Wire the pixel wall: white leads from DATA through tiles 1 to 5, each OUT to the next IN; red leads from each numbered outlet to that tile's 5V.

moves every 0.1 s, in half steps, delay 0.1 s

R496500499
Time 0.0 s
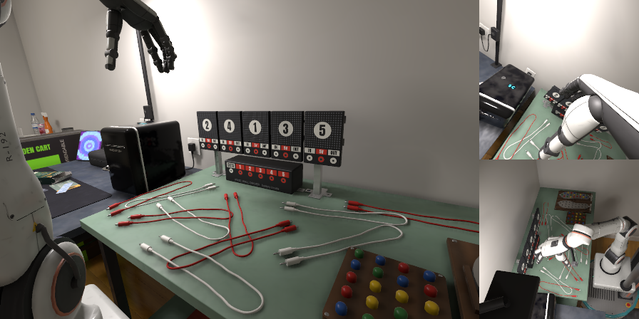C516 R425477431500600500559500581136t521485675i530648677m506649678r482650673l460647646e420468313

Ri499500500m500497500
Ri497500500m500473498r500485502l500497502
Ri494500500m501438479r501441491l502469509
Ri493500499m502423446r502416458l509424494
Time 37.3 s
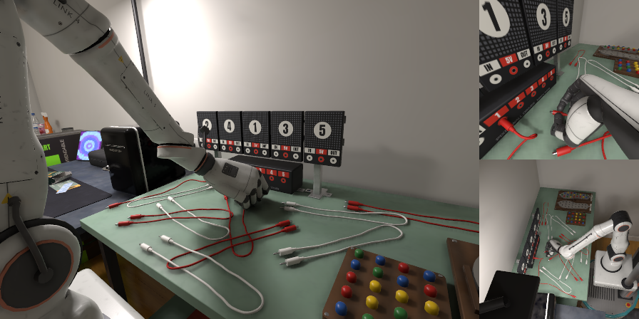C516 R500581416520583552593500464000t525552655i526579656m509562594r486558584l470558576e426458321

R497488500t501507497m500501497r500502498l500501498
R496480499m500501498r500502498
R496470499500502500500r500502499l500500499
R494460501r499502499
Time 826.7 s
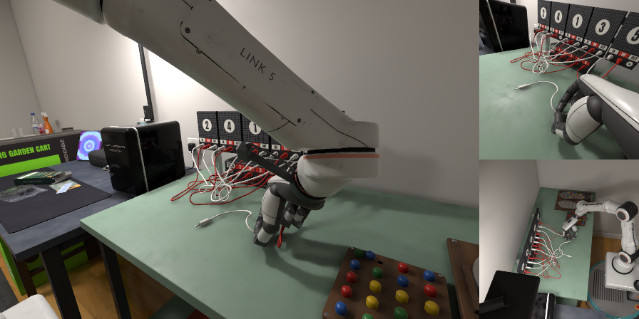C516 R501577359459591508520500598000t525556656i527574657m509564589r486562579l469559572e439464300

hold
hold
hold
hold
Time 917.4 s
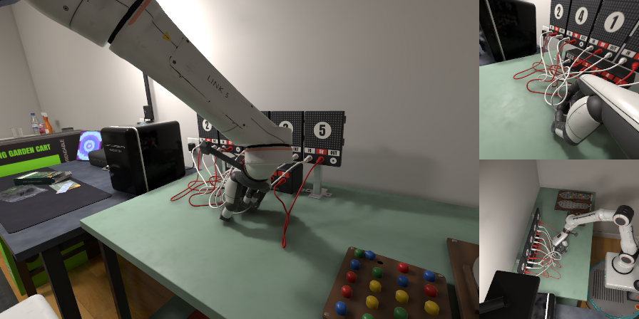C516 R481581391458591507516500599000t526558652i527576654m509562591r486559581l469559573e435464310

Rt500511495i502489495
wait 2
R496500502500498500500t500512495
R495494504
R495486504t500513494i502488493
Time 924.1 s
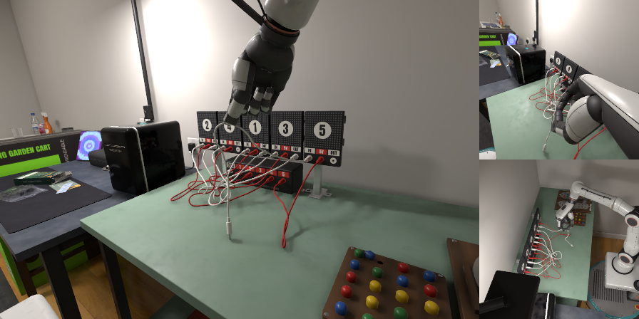C516 R489518373458591501502500600000t526559655i527576657m509564589r485561579l469559572e422459299

R493528483i500493496
R494532484
R499538484500502500500
R503542485500504500500m500500501
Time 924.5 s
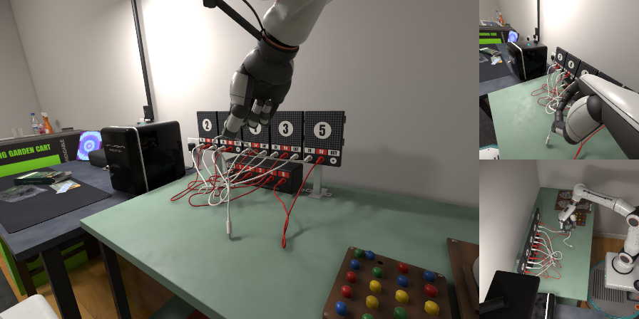C516 R488525369458591501502500600000t526558655i526576657m509564588r485561579l469559572e421458298

R504546483498506499500
R503548485498506499500
R503548485498506499500
R506548485498506499500
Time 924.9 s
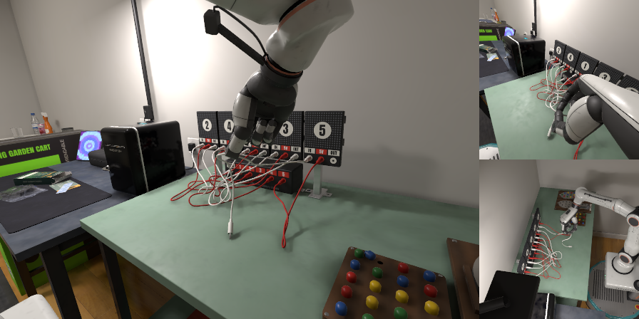C516 R489534365458591502506500600000t526558655i526576657m509564589r485561579l469559572e421458297

R506548485501506498500
R508550486501506498500
R514554488500506497500
R519554491498506499500
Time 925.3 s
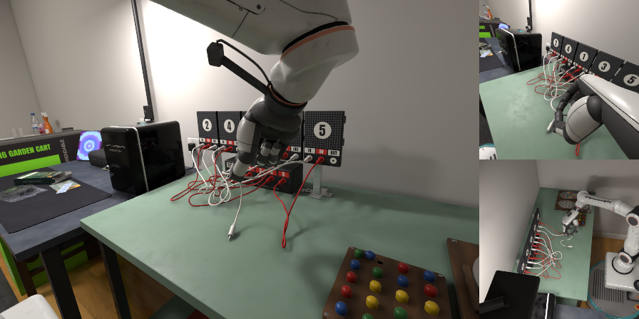C516 R491543362458591504510500600000t526558655i526576657m509564589r485561579l469559572e422459297

R521556491498506499500t500509495i502491495
R523558492500506497500t500511494i502490494
R523558492501506498500t501512493i503488493
R522558494500506500500t501513493i503487492
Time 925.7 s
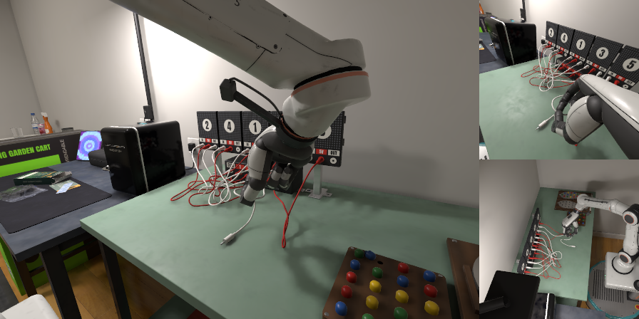C516 R496557360458591506515500599000t526559655i526576657m509564589r485561579l469559572e428460298

R519556494498506499500t501515492i503486491
R515554496500506497500i501486491
R508550499
R503544502i492489493
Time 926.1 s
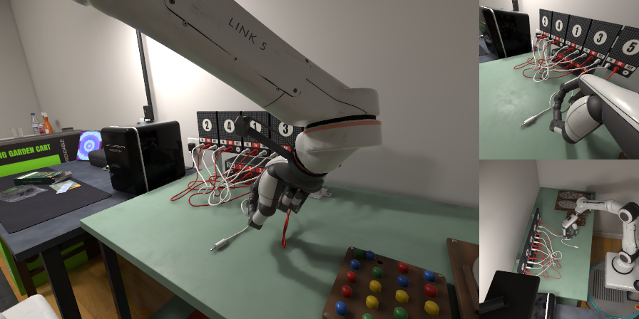C516 R500568359458590507518501598000t530559655i535575657m509564589r485561579l469559572e436462300

R499536504t495514493i492491494
R498526503t497514492i495488492
R497514500t501515492i501485491
Rt501511494i501489493m500500499
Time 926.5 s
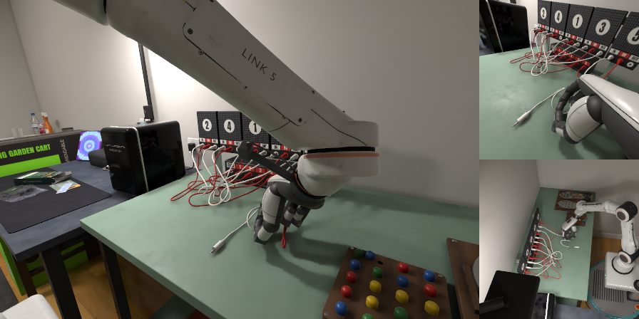C516 R501577359458591508519500598000t525559655i528576657m509564589r485561579l469559572e440464301

Rt499507497i499493496
R497500500t499507496
hold
Rt501507496
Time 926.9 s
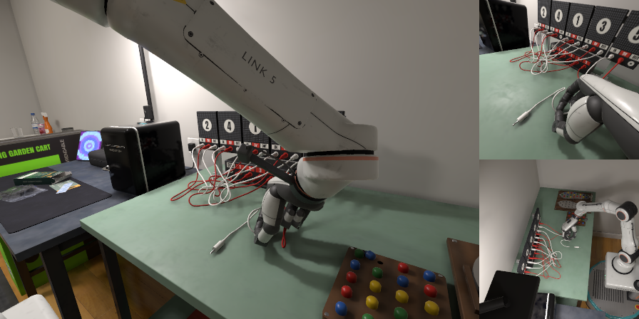C516 R501577359459591508519500598000t525559655i527576658m509564588r485561579l469559572e440464301

R499500502500498500500
R501500506500494500500m500500501
R506502509500488500500
R508502513499480502500
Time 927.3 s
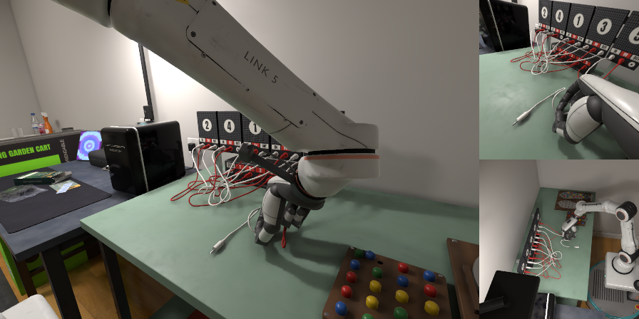C516 R502577359459591508518500598000t524559655i526576658m509564588r485561579l469559572e441464301

R513502517499476502500
R513502519500474503500t501508496i502491495
R513502519500474503500t501509495i502490494
R513502519500474503500t502511494i503489493
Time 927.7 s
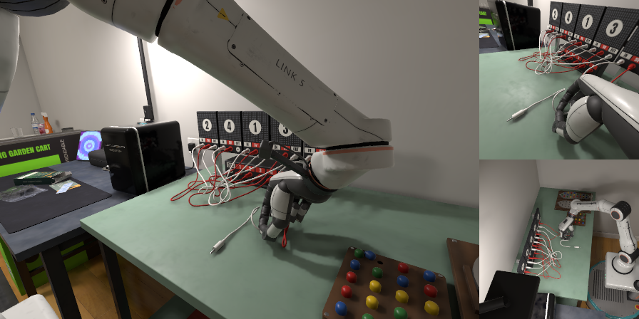C516 R505577362457590500500500600000t524559655i526576658m509564589r485561579l469559572e449469305

R512502518500476503500t502512493i503487492
R510502514500480503500t502514492i503486491
R506500509499486502500t501515492i501485491
R499500504500492500500
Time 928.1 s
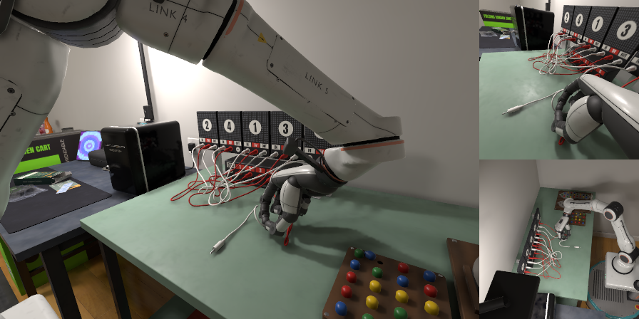C516 R508577365456590493484500599000t526559655i529576657m509564589r485561579l469559572e457475310

Rt498513493i495488493
Rt500508496i499491495m500500499
R497502500500502500500t500507496i499492495
Ri500492495
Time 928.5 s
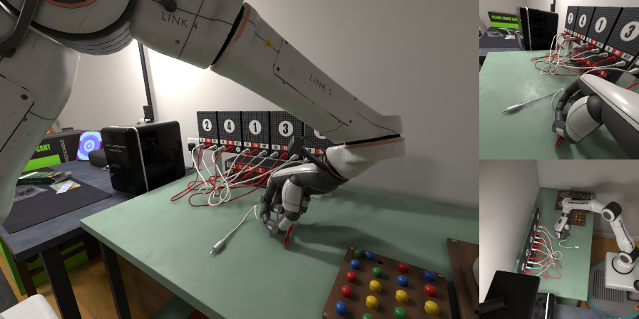C516 R508577366456589490479500598000t525559655i528576658m509564589r485561579l469559572e458476311

hold
Rm500500501
Rt501503498i501496497m500500503r500499502l501499502
Rt501496499i500503498m500498510r500498504l501498504
Rt501491500i499508499m499498514r500497512l501497510
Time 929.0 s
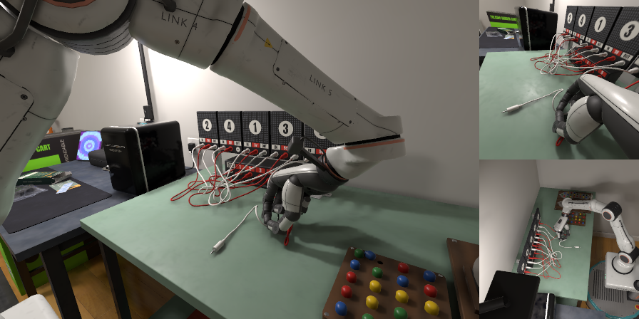C516 R508577366456589491479500598000t524559655i526576657m509564589r485561580l469559572e458476311

Rt501490500i499509500r500498507l501498506
Ri499506501m499500507
Rr500500503l501500502
Rm500500502
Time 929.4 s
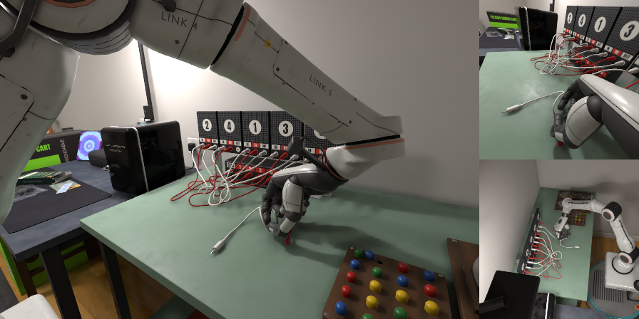C516 R508577366456589491479500598003t525549655i525585657m509562603r485558589l469556580e458476311

Rl500500502
Rt500501500r500499502l500500502
Ri500499500r500499502
Rl501500502
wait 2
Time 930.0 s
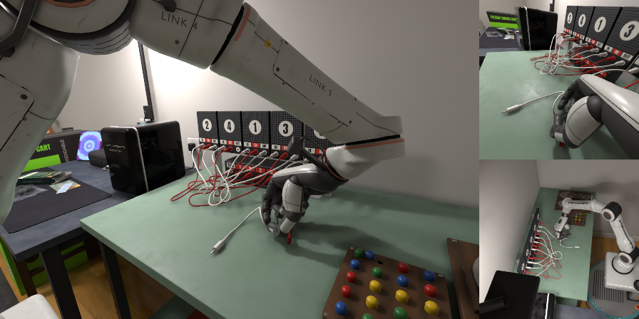C516 R508577366456589491479500598003t525549654i525585657m509561605r486557593l469556584e458476311

Rt499494500i499505499
Ri499506499
Rt500495500
hold
hold
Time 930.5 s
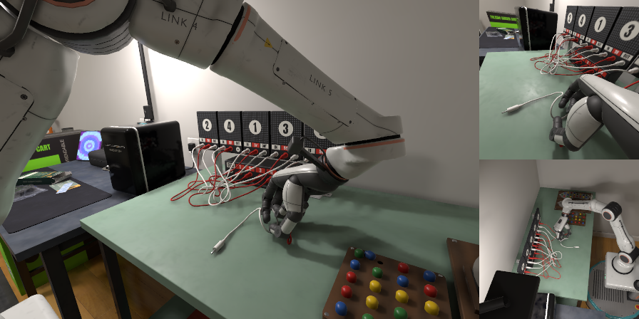C516 R508577366456589491479500598012t524543654i525591656m509562605r486557594l470556585e458476311

hold
R497496498
R499490494500498500500
R498480489500494500500
R496470485500492503500
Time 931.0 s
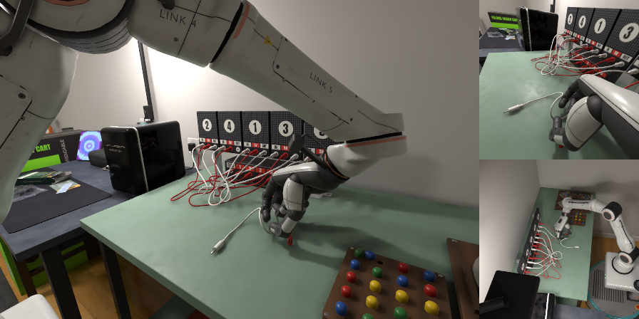C516 R508576366456589490479500598012t524543654i525591656m509562605r486557594l470556585e458475311

R491458481499486504500
R482450480498480503500
R478452482498478503500
R482460487498482506500
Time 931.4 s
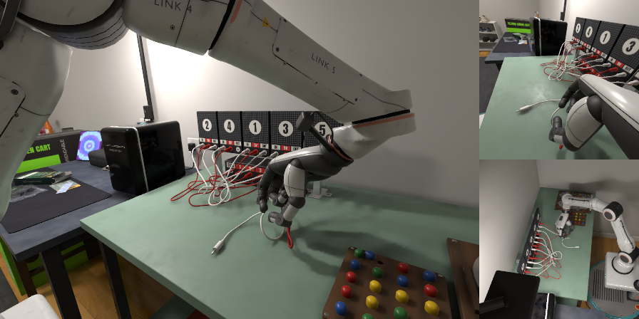C516 R506566361456589485467500594012t524543654i525591656m509562605r486557594l470556585e457474310

R489476492498488506500
R492492497
R494500498499498502500
hold
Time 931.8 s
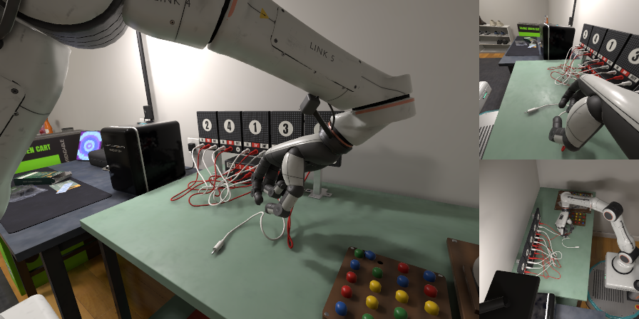C516 R505561359455588481460500592012t524543654i525591656m509562605r486557594l470556585e456474310

R497502500
R494504501500498500500t500506500i501495500
R486506500500492500500
R477512498499484502500
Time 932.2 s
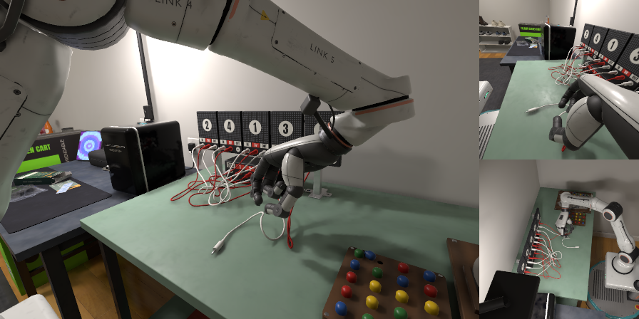C516 R505562359455587480459500591011t525544655i525590656m509562605r486557594l470556585e456474311

R468516499499476502500t500500499i500499499
R464518499499472502500t500504498i500496498m500500497r500500497l500500498
R463516500497472500500t500497500i499500500m500500501r501500500l500499500
R464518499497472500500t500503499i500495499m500500499r500500498l501500499
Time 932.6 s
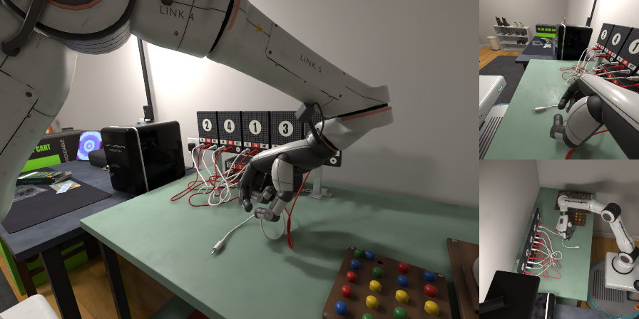C516 R498565358459587472443500582002t525550653i526585655m509562603r486557592l469556584e456475314

R462518498499472502500t500499501i500500501m500500502r500500502l501500501
R462518498499472502500t500504499i500497499m500501500r499500500l501500500
R462518498499472502500t500499501i500501501m500501502r500500501l500500501
R464518499499474502500
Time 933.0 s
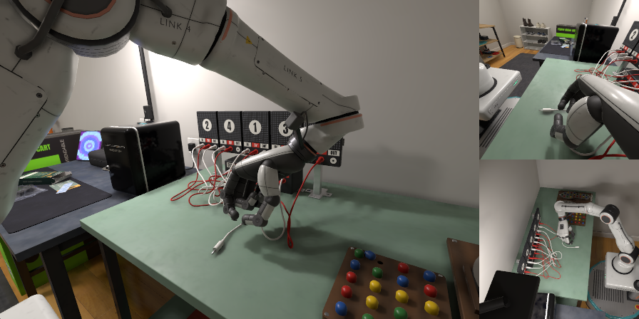C516 R491568358466586462427501568001t525551653i525584656m509562604r486557593l470556584e455475318

R462518498499472502500m500500501
R462518498499472502500
R462518498499474502500
R467516498499476502500
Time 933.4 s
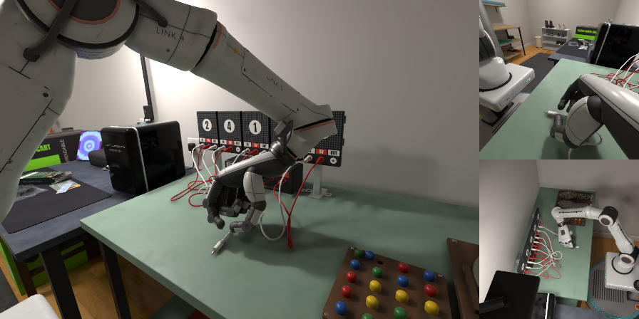C516 R484572357473585455414500551003t524549654i526585656m509562605r486557593l470556585e452475322

R474512499497482500500
R484508498499488502500
hold
R496500499500500500500
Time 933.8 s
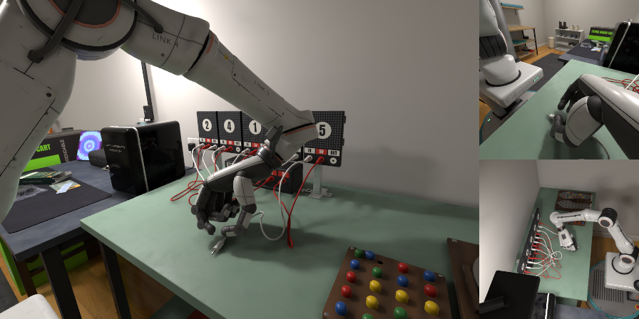C516 R480574356478585452409500540003t524549654i526585656m509562605r486557593l470556585e450475324

hold
hold
R500512497500506500500
R502522494500510500500
